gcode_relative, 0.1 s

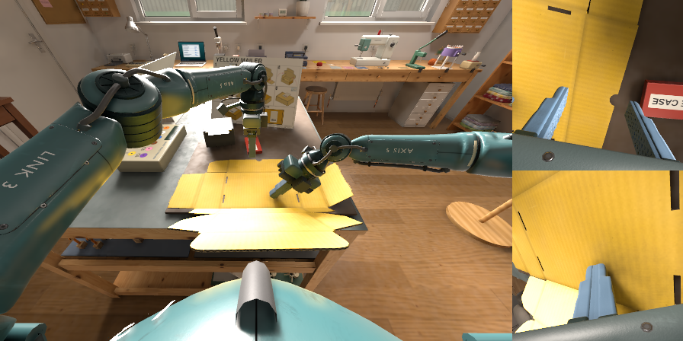R 439 -53 25, 1 62 -78, 1 -78 -62, 0. L 583 12 88, -6 1 -100, 100 0 -6, 66. Base. Head 0 42. Camera 111 0 408, 75 0 -67, 0 -100 0

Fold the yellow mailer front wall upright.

T1 G91 G1 X0.0 Y0.0 Z0.0 A0.0 B0.0 C0.0 S0.4
